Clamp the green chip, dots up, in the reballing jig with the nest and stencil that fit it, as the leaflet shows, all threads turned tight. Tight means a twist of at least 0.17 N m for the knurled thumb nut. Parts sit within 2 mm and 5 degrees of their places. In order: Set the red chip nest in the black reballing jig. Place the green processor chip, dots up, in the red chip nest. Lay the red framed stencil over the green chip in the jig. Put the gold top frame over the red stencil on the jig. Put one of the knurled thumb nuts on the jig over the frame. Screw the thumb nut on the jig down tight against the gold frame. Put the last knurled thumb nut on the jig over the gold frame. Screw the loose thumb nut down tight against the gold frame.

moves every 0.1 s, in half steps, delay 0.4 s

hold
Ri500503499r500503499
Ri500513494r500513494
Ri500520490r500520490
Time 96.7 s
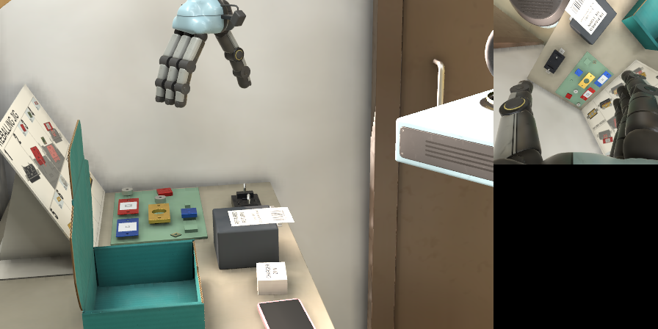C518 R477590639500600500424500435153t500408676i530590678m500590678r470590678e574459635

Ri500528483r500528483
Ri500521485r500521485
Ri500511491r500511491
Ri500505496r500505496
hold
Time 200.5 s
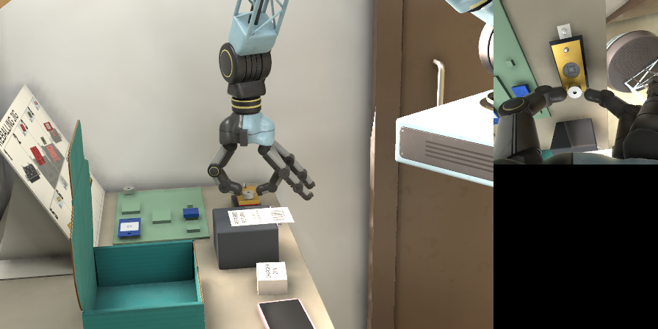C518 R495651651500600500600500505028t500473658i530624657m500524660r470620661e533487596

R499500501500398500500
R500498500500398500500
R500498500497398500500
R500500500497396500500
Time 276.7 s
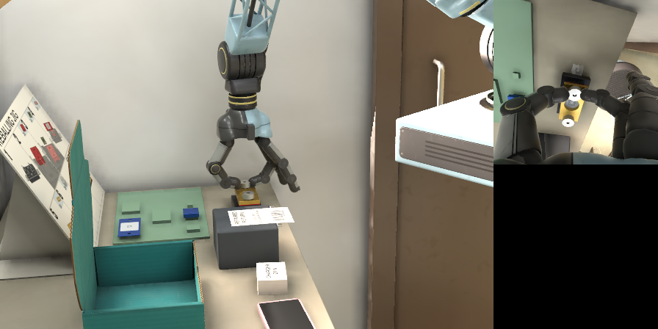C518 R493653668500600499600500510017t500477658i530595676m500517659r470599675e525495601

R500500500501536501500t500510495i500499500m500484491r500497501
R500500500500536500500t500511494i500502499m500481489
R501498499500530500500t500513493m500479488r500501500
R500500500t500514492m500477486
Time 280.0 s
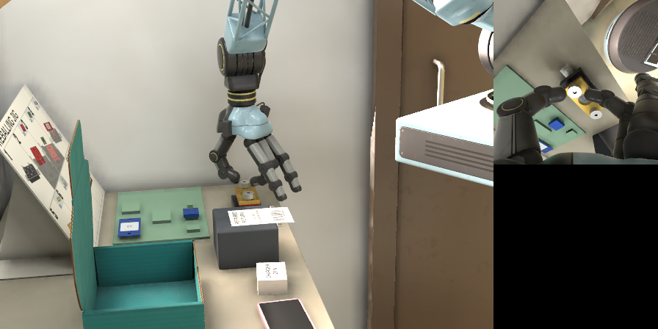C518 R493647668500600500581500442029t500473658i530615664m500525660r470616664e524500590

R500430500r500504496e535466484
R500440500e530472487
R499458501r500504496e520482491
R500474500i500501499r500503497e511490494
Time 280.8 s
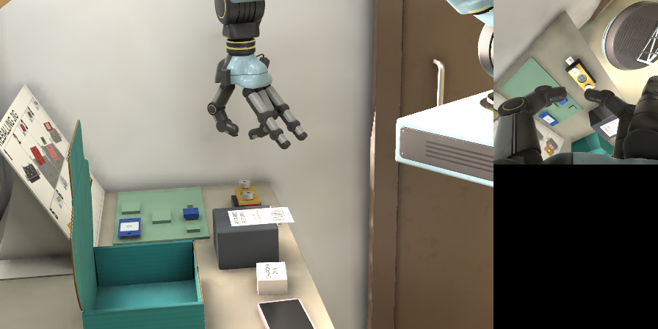C518 R493624668500600500581500442028t500473658i530623658m500525660r470620661e537487584

Rr500503497
Rr500503497
Rr500506494
hold
R500498500
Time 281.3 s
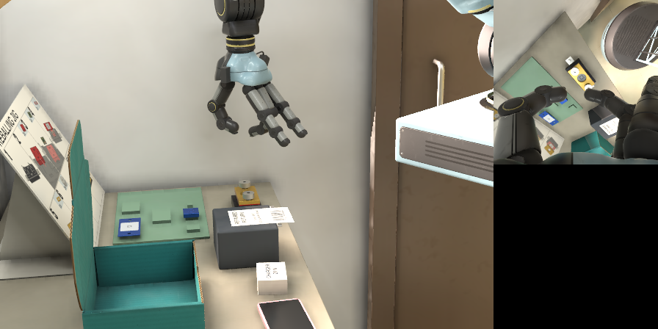C518 R493623668500600500581500442028t500473658i530623658m500525660r470618663e537487584

hold
hold
hold
hold
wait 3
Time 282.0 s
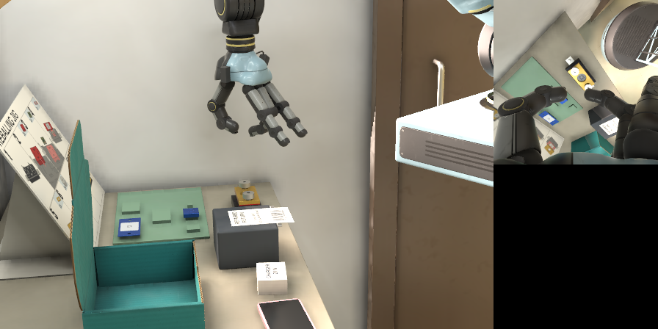C518 R493623668500600500581500442028t500473658i530623658m500525660r470619662e537487584

hold
hold
hold
hold
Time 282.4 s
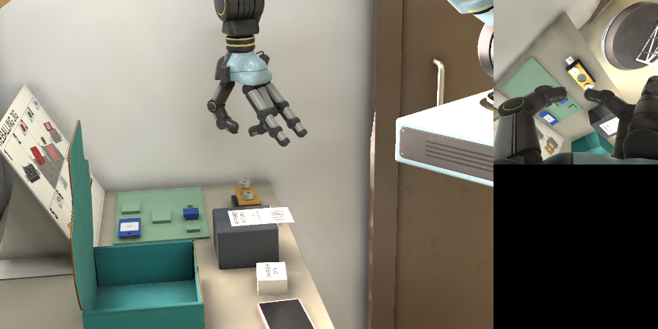C518 R493623668500600500581500442028t500473658i530623658m500525660r470619662e537487584

done
